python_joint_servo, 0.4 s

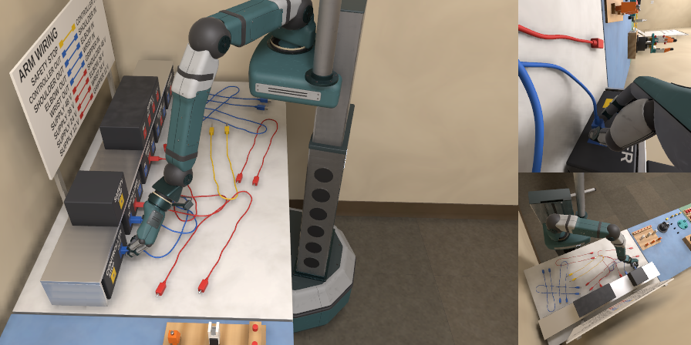R joints -66 78 84 -39 -55, 350 600 837, 65 24 -72, -28 96 6, 2, tips 16 35 124, 16 59 125, 7 45 62. Torso joints 798. Base. Camera -162 1292 1814, 17 -73 -66, -97 -24 1
arm.servo_j([-1.148, 1.359, 1.463, -0.681, -0.955])
arm.gripper.move(0.002)
arm.move_thumb(0.016, 0.035, 0.124)
arm.move_index(0.016, 0.059, 0.125)
arm.move_middle(0.007, 0.045, 0.062)
torso.move(0.798)
base.move(0.000, 0.000, 0.000)

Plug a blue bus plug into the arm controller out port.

arm.servo_j([-1.142, 1.362, 1.454, -0.677, -0.955])
arm.gripper.move(0.000)
arm.move_thumb(0.020, 0.067, 0.108)
arm.move_index(0.022, 0.026, 0.108)
arm.move_middle(0.007, 0.045, 0.063)
base.move(0.000, 0.000, -0.001)
